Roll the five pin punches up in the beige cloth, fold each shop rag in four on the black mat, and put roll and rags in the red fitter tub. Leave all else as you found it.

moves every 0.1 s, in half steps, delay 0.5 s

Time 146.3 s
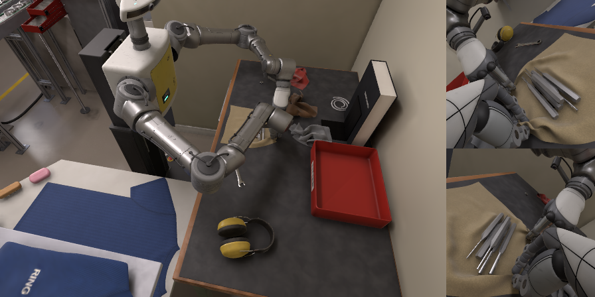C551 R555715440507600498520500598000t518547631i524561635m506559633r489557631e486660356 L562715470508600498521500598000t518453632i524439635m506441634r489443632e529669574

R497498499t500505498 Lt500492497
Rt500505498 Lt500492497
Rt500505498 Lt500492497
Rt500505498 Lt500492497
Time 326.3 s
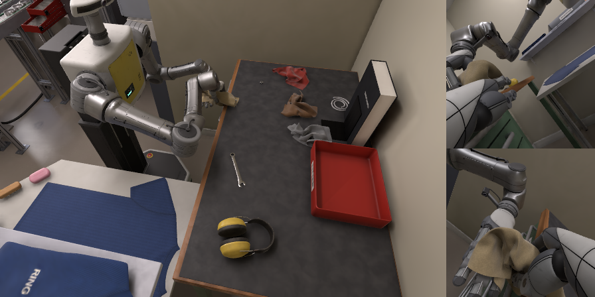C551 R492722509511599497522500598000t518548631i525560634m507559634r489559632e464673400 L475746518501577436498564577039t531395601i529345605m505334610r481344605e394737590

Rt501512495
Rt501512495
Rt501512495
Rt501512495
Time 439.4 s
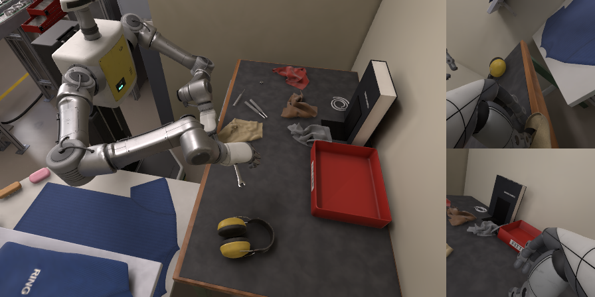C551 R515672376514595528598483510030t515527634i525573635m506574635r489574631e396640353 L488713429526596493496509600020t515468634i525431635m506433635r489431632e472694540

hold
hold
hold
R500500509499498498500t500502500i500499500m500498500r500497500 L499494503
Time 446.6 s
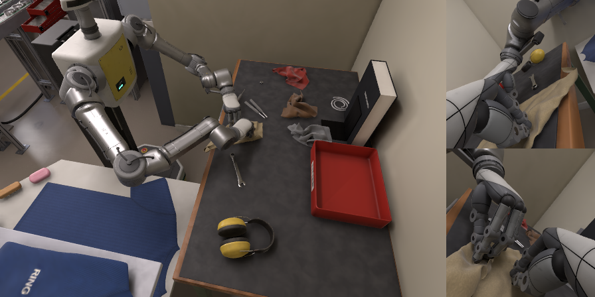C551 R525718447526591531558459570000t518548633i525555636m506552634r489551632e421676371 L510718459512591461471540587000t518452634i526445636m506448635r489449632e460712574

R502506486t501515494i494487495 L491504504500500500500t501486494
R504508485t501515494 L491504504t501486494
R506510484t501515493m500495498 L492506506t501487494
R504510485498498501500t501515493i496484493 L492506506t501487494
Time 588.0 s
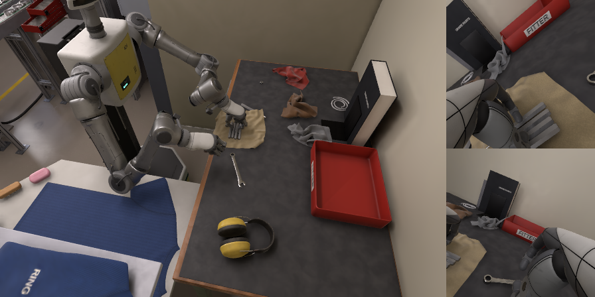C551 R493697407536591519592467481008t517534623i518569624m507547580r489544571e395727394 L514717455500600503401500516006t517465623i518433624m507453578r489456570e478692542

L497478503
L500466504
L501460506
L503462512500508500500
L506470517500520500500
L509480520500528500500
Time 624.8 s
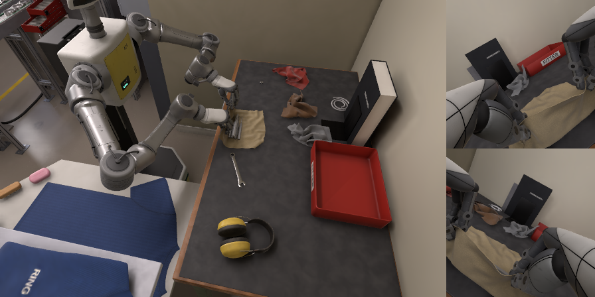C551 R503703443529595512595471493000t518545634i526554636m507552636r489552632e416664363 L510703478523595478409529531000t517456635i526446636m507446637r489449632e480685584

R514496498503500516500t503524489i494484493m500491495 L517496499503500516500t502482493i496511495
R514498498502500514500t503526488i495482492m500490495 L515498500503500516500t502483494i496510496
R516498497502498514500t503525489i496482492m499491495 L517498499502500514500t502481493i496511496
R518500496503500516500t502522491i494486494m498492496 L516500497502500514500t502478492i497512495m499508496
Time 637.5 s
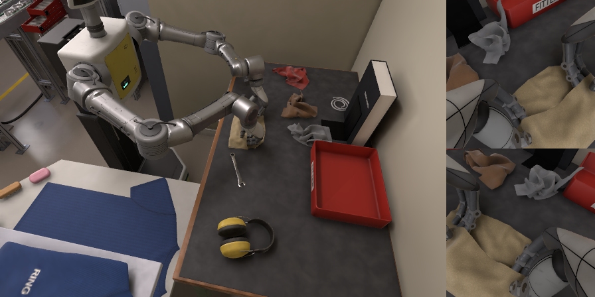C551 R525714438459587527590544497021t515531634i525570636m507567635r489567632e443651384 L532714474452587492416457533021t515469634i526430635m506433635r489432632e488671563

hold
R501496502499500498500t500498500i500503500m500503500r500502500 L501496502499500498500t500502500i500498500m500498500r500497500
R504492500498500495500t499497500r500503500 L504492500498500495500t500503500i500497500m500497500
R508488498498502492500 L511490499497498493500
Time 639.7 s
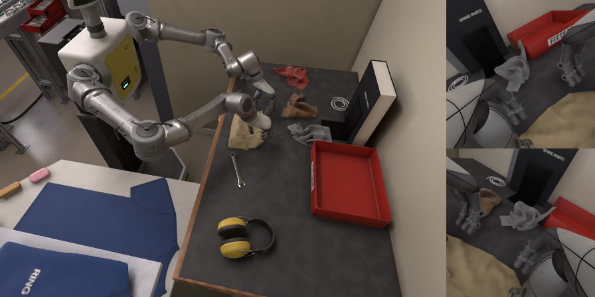C551 R537706438492598520599510492031t515527634i525574635m507574636r489575632e440650380 L544706472486598484405491531032t515473634i525425636m506425635r488425632e488671568

hold
R502502504499500498500t500499500i500501500m500501500r500501500 L500502504501500497500t500501500i500499500m500499500r500499500
R504508505497500497500 L502508505502498495500
R510514507494502496500 L503514507502498495500
R513516509493504494500 L504518509504498494500
R513518509493504494500 L505518511503496492500
R512520508493502494500 L507518510503496492500
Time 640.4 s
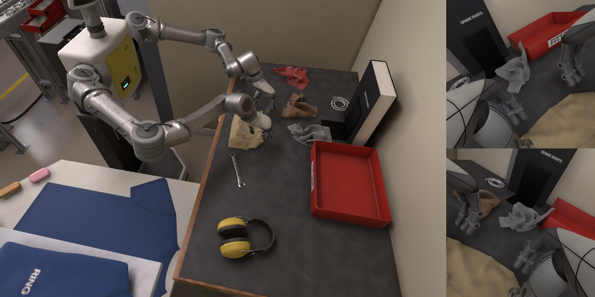C551 R538706438493598520599508492032t515527634i525574635m507575636r489576632e440651381 L545706472487598485405492532032t515473634i525425636m506425635r488425632e488671568

R512520508492502493500 L505520511505496491500
R512520508492504493500 L504522509505496491500
R510522507 L502522505
R504524505 L501522506
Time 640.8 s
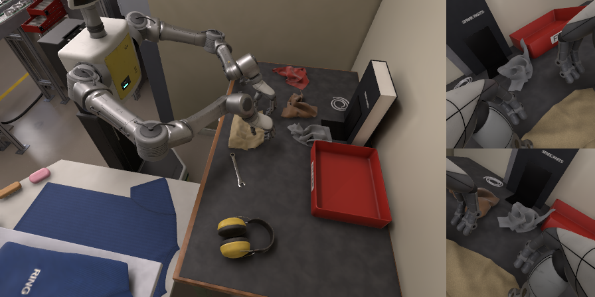C551 R541710439497599515599505489033t515526634i525575635m507575636r489576632e442653383 L546710474492599487404496529033t515474634i525424636m507424635r488424632e487673569

R501520502 L500518504
R499514503 L498512501
L497504499
hold
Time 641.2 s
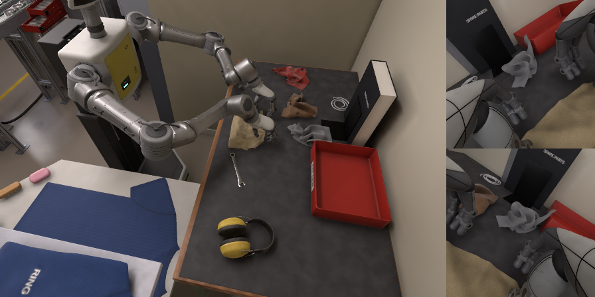C551 R544715440501599511599501487033t515526634i525575635m507575636r489576632e444657386 L548715476497599489404500527033t515474634i525424636m507424635r488424632e486676569

hold
hold
hold
hold
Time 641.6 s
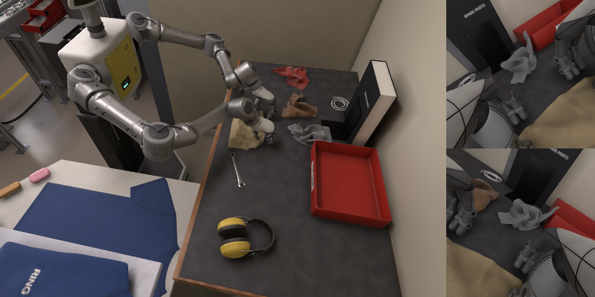C551 R545718440501599511599500487033t515526634i525575635m507575636r489576632e444659387 L548718476497599489404500527033t515474634i525424636m507424635r488424632e485678569

L497498499
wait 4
R498500501 L496500502
R498502501 L496502502
R496502502 L498504501
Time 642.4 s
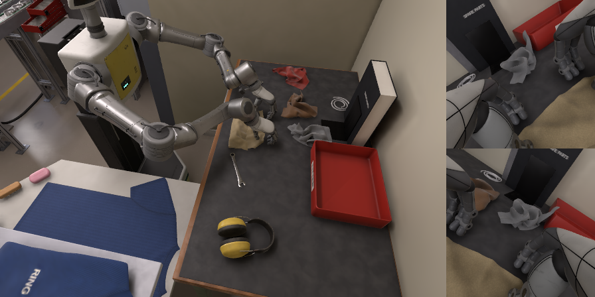C551 R545718440501599511599500487033t515526634i525575635m507575636r489576632e444659387 L548718476497599489404500527033t515474634i525424636m507424635r488424632e486678569

R496502502 L498504501
L498504501
hold
L498504501
hold
Rm500501500 Lm500499501
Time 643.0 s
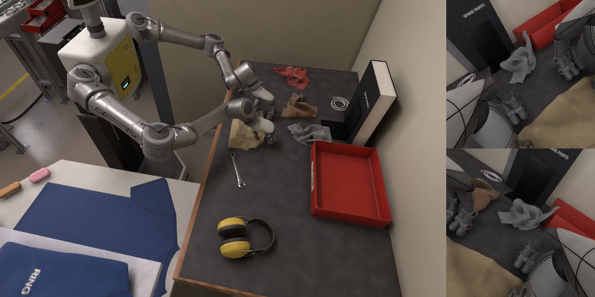C551 R545718440501599511599500487033t515526634i525575635m507576635r489576632e444660387 L548718476498599489404501527033t515474634i525424636m506424635r488424632e485678569

hold
Rt500501500m499500500r500497500 L496504502t500498500i500502500m500502501r500502500
R494502501t500505499i500498500m500499500r500494500 L495502502t500496499i500503499m500500501r500505500
R492500502t501510498i500495499m500497500 L493502503t501490498i500506499m500502500r500505500
R492500502t501516496i499491498m500495499 L490502502t501484496i499509498m500504499r500504500
R492500502t501512497i499493498 L490502502t501488497
R492500502t500512497i499493498m500495499r500498500 L493502503t500488497i499508498m500505499r500502500
R492498502t499505499i500497500m500497500r500497500 L493500503t499495499i500504499r500503500
R492498502t499504499i500497500m500497500 L493500503t499493498i500505499m500504499
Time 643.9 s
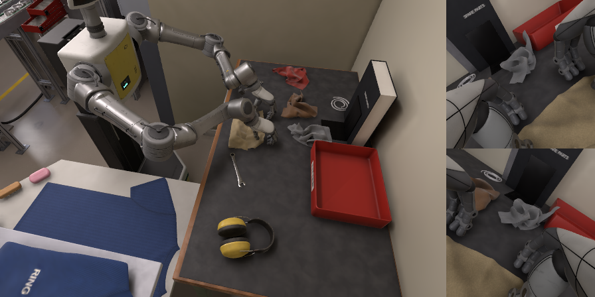C551 R544718440501599510599500487030t515528634i525574635m506576635r489572632e444660387 L548718476498599489404501527030t515472634i525427635m507425635r488427632e485679569

R492498502t499504499i500497500m500497500r500497500 L493500503t499494498i500504499m500504499r500503500
Rt499506499i500495499m500496500r500497500 L493500503t499494499m500504500r500503500
R495498502t499506499m500496500r500497500 L493500503t499495499i500504499r500503500
R493500503t499505499i500496499m500497500r500497500 L493500503t499495498m500502500r500503500
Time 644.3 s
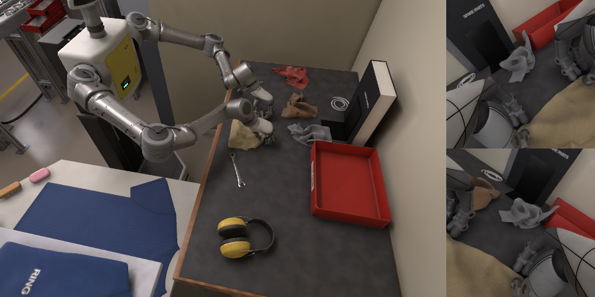C551 R543719440501599511599500487008t518543630i524565633m506570634r489570632e444660386 L547719476498599489404501527008t518457630i524436633m507429634r488431632e485679570

R492500502t499506498i499495499m500497499r500497500 L492500502t499494498i499506499m500503500r500503500
R492502502t499506498i499494499m500497500r500497500 L492500502t499494498
R494504501t499506498r500497500 Lt499494498r500502500
Rt499507498i499493498m500497500 Lt500492498i499507498m500502500r500503500
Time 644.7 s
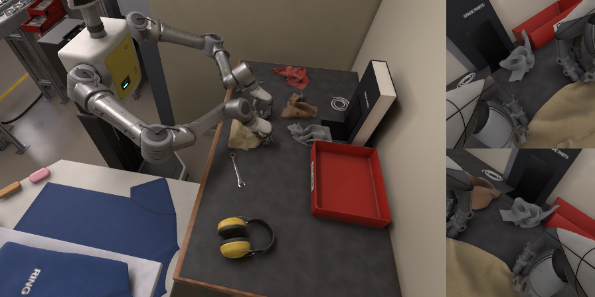C551 R542719440501599511599500487000t518547630i524562633m506566634r489566632e443660385 L546719477498599489404501527000t518453630i524438633m507434633r489434632e485679571

Rt500507498i499492498r500498500 Lt500492497i499508498
Rt500508497m500497499r500498500 Lt500492497m500502500
Rt500508497i499491497r500498500 Lt500491497i499509497m500502500r500502500
Rt500509497m500497500r500498500 Lt500490497i499509497
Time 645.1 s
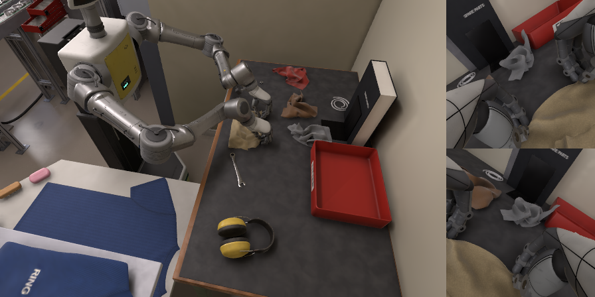C551 R541719441501599510599500487000t519548630i524562634m506562633r489562631e443660385 L544719477498599489404501527000t518453630i524439634m507437633r489437631e485680571

Rt500509497 Lt500490496m500502500r500502500
Rt500509497i499491497 Lt500489496i499510497
Rt500508497m500498500r500498500 Lt500489496m500502500r500502500
Rt500508497i499491497 Lt500489496
Rt500509497m500498500 Lt500488495i498510496m500502499
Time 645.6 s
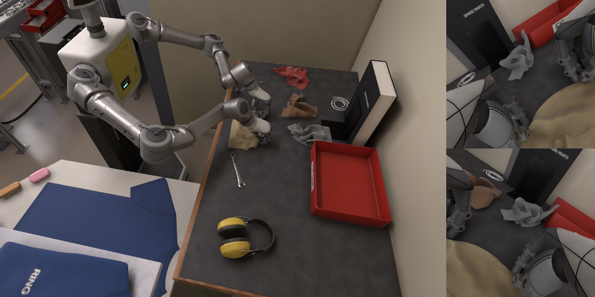C551 R541719441501599510599500488000t519549631i524561635m506560633r489559631e443660385 L544719477497599489404500527000t518453631i524439635m507440633r489440631e485680571

Rt500509496r500499500 Lt501488495m500503499r500501500
Rt500509496i499490497m500498500 Lt501488495
Rt500509496r500499500 Lt501488495
Rt500509496 Lt501488495
Rt500510496i498490496m500498499r500499500 Lt501488495
R496504502t500510496 Lt501488495
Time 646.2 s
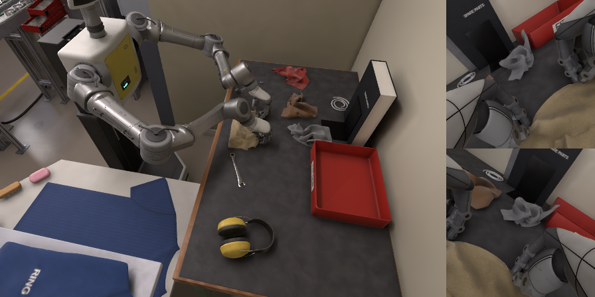C551 R541719441501599510599500487000t519551631i525560635m506557633r489556631e443660385 L544719477497599489404500527000t518452632i524440635m507441633r489444631e485680571

Rt500510496 Lt501488495
Rt500510496 Lt501488495
Rt500510495 Lt501488495
Rt500510495 Lt501488495
Rt500510495 Lt501488495
Rt500510496 Lt501488495
Rt500510496i498490496 Lt501488495
R496502502t500510496 L496496502t501488495
R495498502t500510496 L496494502t501488495
R494494501t500511496 L495490502t501488495
R494490501t500511496 L494486501t501488495i499511496
R493486503t500511495r500499500 L494486501t500494498i499507498m499500500
R493486503t500511495i498489496m500497499 L492486502t499499500i500505499m500499501
R494486501t500505498i498492497m500499500 L493488503t499498500r500501500
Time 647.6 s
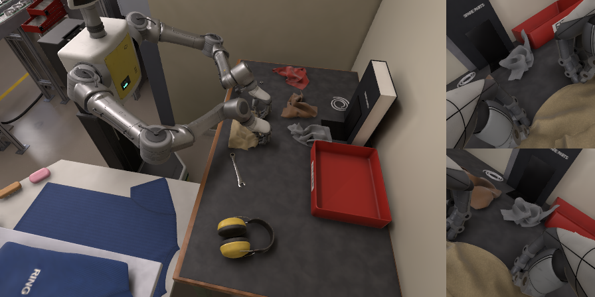C551 R541719441501599511599500487000t519550631i525559635m506556633r489555631e442660385 L544718477497599489404500527000t518452632i524440635m507441633r489444631e485680571

R494486501t500507497i498491497m500498500 L495488502t500497499
R495486502t500510496i498490496 L494488501t500496499m500501500
Rt500511495i498489496m500497499 L494490501t500496499r500501500
R496496502t500512495r500499500 Lt500496499
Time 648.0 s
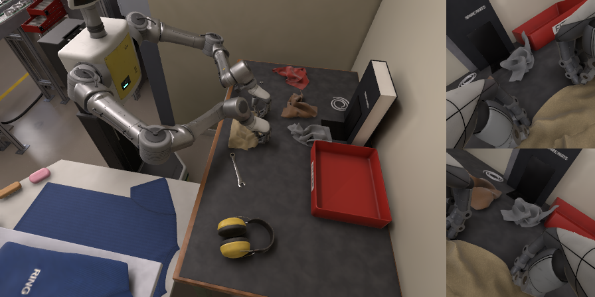C551 R540717441501599511599500487000t519551632i525559635m506556633r489555631e442659384 L543716477497599489404500527000t518453632i525441635m506441634r489444631e485679572

Rt500511495 Lt500496499i499505499
R498498501t500511495i498489496 Lt500496499m500501500r500501500
Rt500511495 Lt500496498i499506498
Rt500511495 Lt500495498r500501500
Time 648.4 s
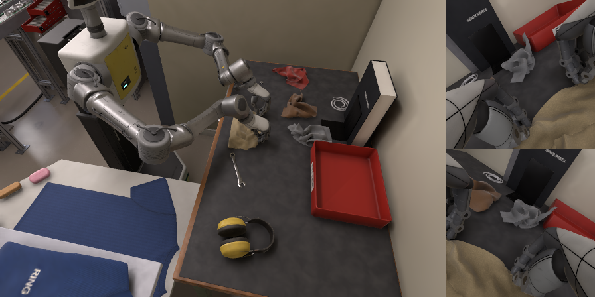C551 R539715441501599511599500487000t519551632i525559635m507556634r489554631e442658383 L542714477497599489404500527000t518454633i525441635m507441634r489445631e485678572

Rt500512495m499497499 Lt500494498m500501500
Rt500512495 Lt500494498
Rt500512495i497489495 Lt500494498
Rt500512495 Lt500494498
Rt500507497i497491496m500499499 Lt500494498
Rt499503499i498493498m501500500 Lt500494498
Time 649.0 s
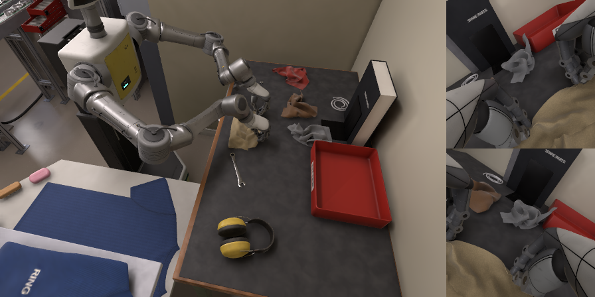C551 R539715441501599511599500487000t519551632i526559636m506555634r489553631e442658383 L542714477497599489404500527000t518454633i526442635m507442635r489446631e485678572

Rt499501499i499494498 Lt500495498
Rt500503499 Lt500495498
Rt500506498i499493497 Lt500495498
Rt500508497i498492497m499499499 Lt500494498
Rt500510496i498491497m499498499 Lt500494498
Rt501511495i498490496 Lt500494498
Rt501513495i498488496m500497499 Lt500494498
Rt501513495 Lt500494498
Rt501512495 Lt500494498
Rt501513495i497488495m500497499r500502500 Lt500494498
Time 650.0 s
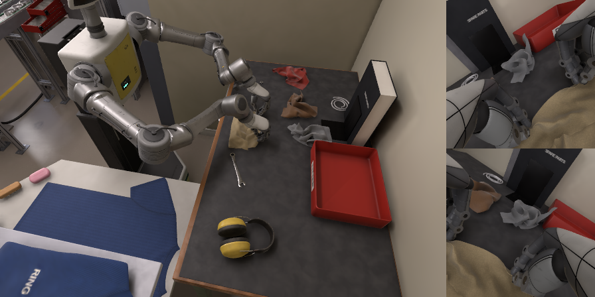C551 R539715441501599511599500487000t519550632i525559636m506556634r489553631e442658383 L542714477497599489404500527000t518454633i525442635m507442635r489446631e485678572

Rt501504498i498493497m500499500 Lt500494498
Rt499496501i499497499m500501501 Lt500494498
Lt500494498
Ri499498499 Lt500494498
Rt500499500 Lt500494498
Lt500495498
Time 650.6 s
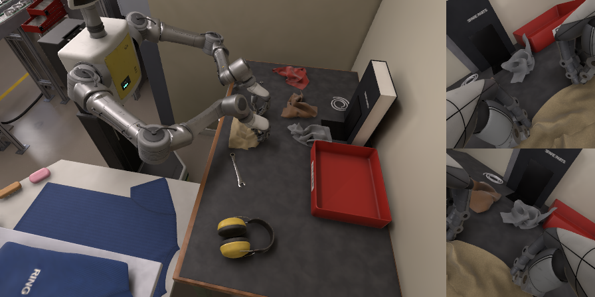C551 R539715441501599511599500487000t519550632i526559636m506555634r489555631e442658383 L542714477497599489404500527000t518454633i526442635m507442635r489446631e485678572

Lt500495498
Lt500494498
Rt500501500i500498500 Lt500494498
Lt500494498
Ri500497499 Lt500494498
Ri499497499 Lt500494498
Lt500494498
